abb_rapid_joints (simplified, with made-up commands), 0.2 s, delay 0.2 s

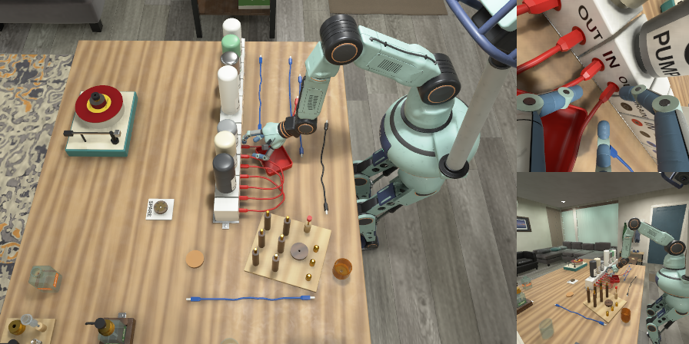R joints -7 46 122 12 -42 57, 544 34 51, 72 -5 -69, 28 -89 36, 57, tips 0 -37 145, 28 17 147, -33 21 146. Torso joints 285. Base. Camera 504 965 1469, 1 -50 -87, -100 -1 0
MoveAbsJ [-6.6,46.0,122.2,12.3,-42.3,57.4], v10, fine, tool0;
g_MoveTo 56.6;
Set_thumb [0.0,-37.3,144.6];
Set_index [27.9,16.5,146.8];
Set_middle [-33.3,20.6,146.3];
Set_torso [285.2];
Set_base [0.0,0.0,0.0];

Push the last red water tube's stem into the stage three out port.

MoveAbsJ [-9.5,41.2,124.4,23.9,-39.8,54.2], v300, fine, tool0;
g_MoveTo 54.3;
Set_thumb [0.0,-36.8,146.8];
Set_index [28.9,17.4,146.9];
Set_middle [-30.2,17.8,146.5];
Set_base [0.1,0.0,0.0];
